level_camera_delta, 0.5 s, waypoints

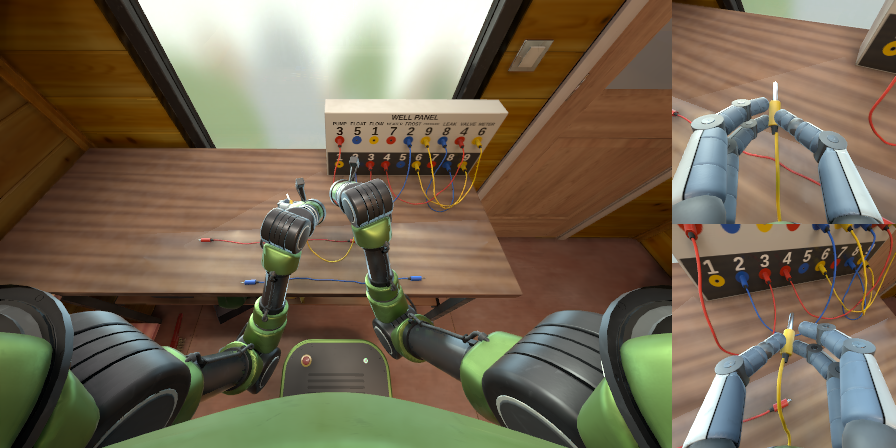R 76 477 436, 38 62 68, 92 -22 -31, 9, tips 0 -6 145, 12 24 147, -12 15 148. L -116 513 412, -38 60 70, 92 17 35, 4, tips 0 -2 143, 12 -25 146, -12 -21 150. Base. Head 0 56. Camera 638, 0 83 56, 100 0 0

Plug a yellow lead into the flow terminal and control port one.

R525461630502448496491t500512495i500500500m500478490 L623490581504547493496t500486492i500500500m500531486 B500500500
